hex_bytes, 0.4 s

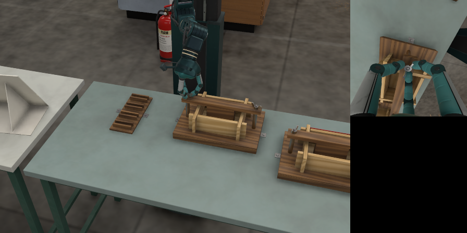R 23 985 1330, 0 100 -1, 55 1 84, 18, tips 0 -19 152, 14 8 151, -15 8 151. Base. Camera 1133, -2 64 77, 100 3 0

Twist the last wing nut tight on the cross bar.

800800800800800800AE080075E80189B86080D75985F80C800800800
